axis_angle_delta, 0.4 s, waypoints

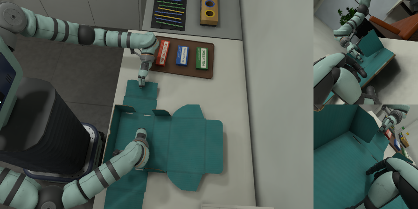R 558 -43 13, 0 2 -100, 10 99 2, 54, tips 15 -7 102, 13 82 105, 5 37 62. L 531 214 22, -1 -42 -91, 2 91 -42, 12, tips 14 -20 90, 15 -54 91, 5 -36 62. Base. Camera 623 -301 941, -1 42 -91, 99 10 3

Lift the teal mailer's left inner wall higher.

right position: 0.0 -0.1 -0.8; rotation: -0.95 0.25 -0.17 1.0; gripper: 3.9; thumb: 0.2 0.1 0.0; index: 0.0 -0.9 0.2; middle: 0.0 0.0 0.0
left position: 0.1 -0.4 0.3; rotation: -0.50 0.86 0.12 0.1; gripper: 0.3; thumb: 0.0 -0.6 0.0; index: 0.0 0.8 0.0
